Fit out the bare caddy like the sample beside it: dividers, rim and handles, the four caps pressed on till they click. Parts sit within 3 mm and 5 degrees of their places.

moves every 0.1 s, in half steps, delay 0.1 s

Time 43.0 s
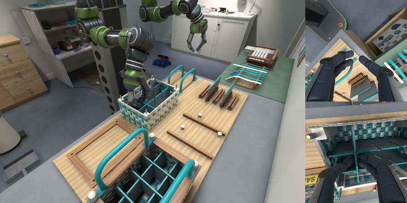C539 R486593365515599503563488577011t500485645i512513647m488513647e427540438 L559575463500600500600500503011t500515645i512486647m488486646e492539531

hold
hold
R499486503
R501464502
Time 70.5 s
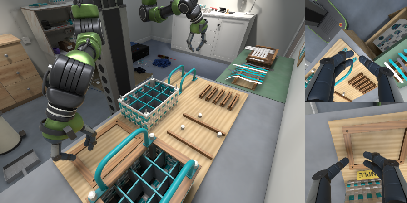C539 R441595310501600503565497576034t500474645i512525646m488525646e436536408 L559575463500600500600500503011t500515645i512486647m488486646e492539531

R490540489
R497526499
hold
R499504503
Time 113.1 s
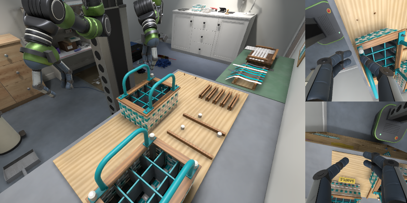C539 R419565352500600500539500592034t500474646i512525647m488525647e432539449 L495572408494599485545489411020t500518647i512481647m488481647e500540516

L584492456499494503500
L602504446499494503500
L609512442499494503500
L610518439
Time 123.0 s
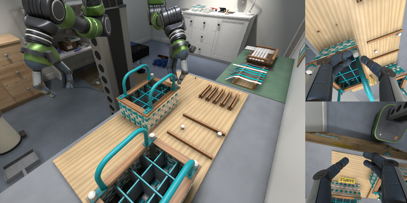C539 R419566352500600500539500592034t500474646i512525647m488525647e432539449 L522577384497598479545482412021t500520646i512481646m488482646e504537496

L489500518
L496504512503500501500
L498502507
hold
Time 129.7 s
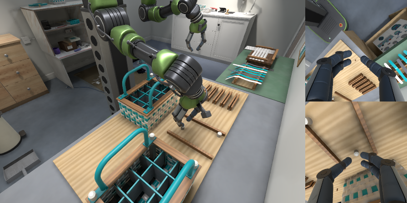C539 R527600346490599509411495455020t500481646i512518647m488518647e462527398 L559575465500600500600500503021t500519646i512481646m488482646e491538532

R498546505
R499540503
R499524503
hold
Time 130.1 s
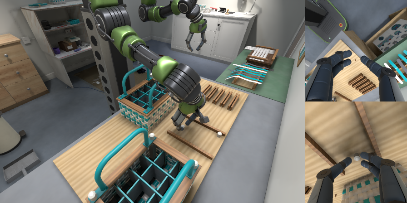C539 R527607347490599509411495455020t500481646i512518647m488518647e463526396 L559575465500600500600500503021t500519646i512481646m488482646e491538532

hold
hold
Rt500505500i500495500m500495500
hold
Rt500506500i500495500m500495500
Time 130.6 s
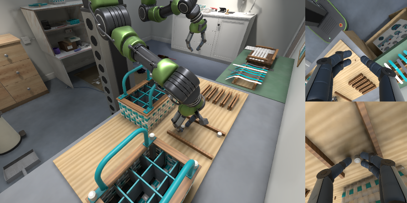C539 R527608347490599509411495455019t500481646i512518647m488518647e463526396 L559575465500600500600500503021t500519646i512481646m488482646e491538532

Rt500506500i500495500m500495500
Rt500505500i500495500m500495500
Rt500506500i500495500m500495500
Rt500502499i500499499m500499499
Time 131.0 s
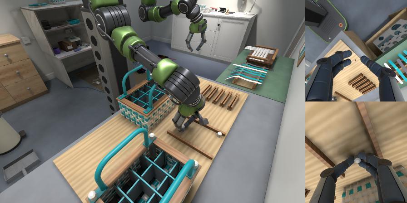C539 R527608346490599509411495455007t500488646i512512647m488512647e463526396 L559575465500600500600500503021t500519646i512481646m488482646e491538532

Rt500505497i500497498m500497498
R498490501
R498470501t500505498i500496499m500495499
R499446503
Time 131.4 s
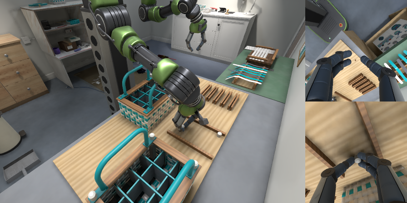C539 R527608346490599509411495455005t500489645i512512646m488512646e463526396 L559575465500600500600500503021t500519646i512481646m488482646e491538532

R497428503498502501500
R493416504498506501500
R484408503495514504500
R464416493496524506500
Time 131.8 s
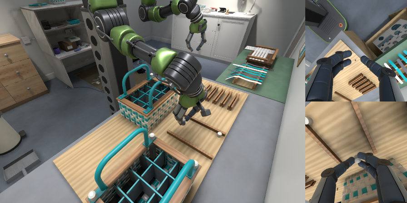C539 R527595347490599508410494457005t500489645i512511647m488511647e459529400 L559575465500600500600500503021t500519646i512481646m488482646e491538532

R437436477496534506500
R412452460499538504500
R397456451501538502500
R391446459504538499500
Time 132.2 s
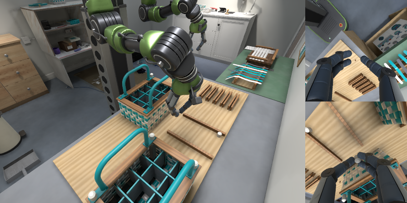C539 R518585343489599507404491473005t500489645i512511647m488511647e454532403 L559575465500600500600500503021t500519646i512481646m488482646e491538532

R390438482505542496500
R402442510504544499500 L499500503
R423464535503544501500
R451492542501536504500
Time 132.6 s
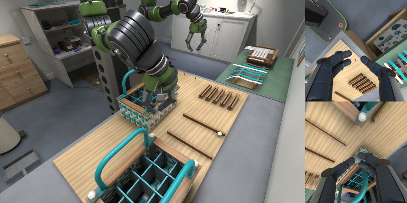C539 R497574339493599513400493502005t500489645i512511647m488511647e443536409 L559575465500600500600500503021t500519646i512481646m488482646e491538532

R475518532501522504500
R489528517
R496524506
R499514503
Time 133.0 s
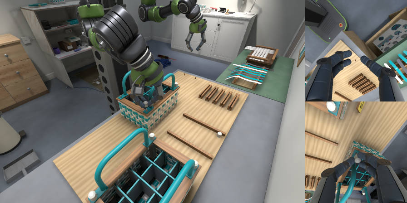C539 R492576344493599514401491515005t500489645i512511647m488511647e441537414 L559576465500600500600500503021t500519646i512481646m488482646e491539532

R499506503498500501500
hold
hold
hold
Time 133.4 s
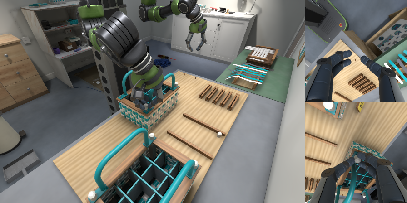C539 R492578344493599514402491515005t500489645i512511647m488511647e440537415 L559575465500600500600500503021t500519646i512481646m488482646e491538532

hold
R501504504
R503506508
R501508510
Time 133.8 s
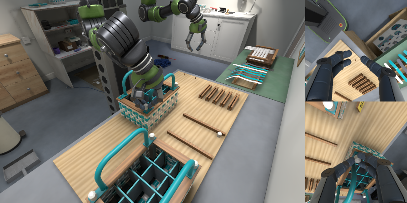C539 R492578344493599514402491515005t500489645i512511647m488511647e440537415 L559576465500600500600500503021t500519646i512481646m488482646e491538532

R501506508
R498504507
R500504506
R499506504
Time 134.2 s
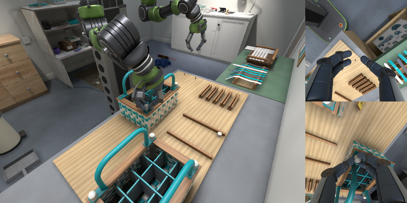C539 R493580345493599514402491515005t500489645i512511647m488511647e440538416 L559575465500600500600500503021t500519646i512481646m488482646e491538532

R499508503
R498508501
R498508501t500504499m500495498
hold
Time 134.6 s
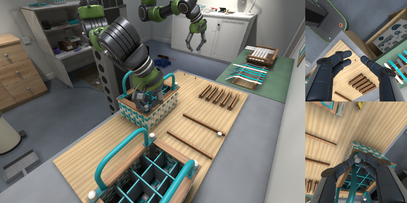C539 R493581345493599514402491515005t500489645i512511647m488511647e440538416 L559576465500600500600500503021t500519646i512481646m488482646e491538532

R499502503
hold
hold
hold
